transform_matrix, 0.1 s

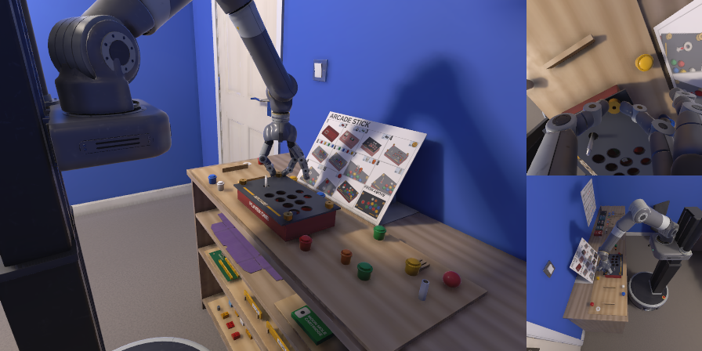R 588 160 93, 0 1 -100, 83 -56 -1, 16, tips 0 -21 175, 30 99 174, 0 19 177, -30 95 176. Base. Camera -5 -688 477, 49 79 -36, 85 -53 1
matrix: 0.555 0.832 -0.004 0.588 0.832 -0.555 0.005 0.160 0.002 -0.006 -1.000 0.093; gripper: 0.016; thumb: 0.000 -0.021 0.175; index: 0.030 0.099 0.174; middle: 0.000 0.019 0.177; ring: -0.030 0.095 0.176
base: 0.000 0.000 0.000

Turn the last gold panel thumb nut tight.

matrix: 0.877 0.481 0.001 0.588 0.481 -0.877 -0.002 0.158 0.000 0.002 -1.000 0.094; gripper: 0.001; thumb: 0.000 0.004 0.165; index: 0.030 0.094 0.176; middle: 0.000 -0.018 0.159; ring: -0.030 0.094 0.177
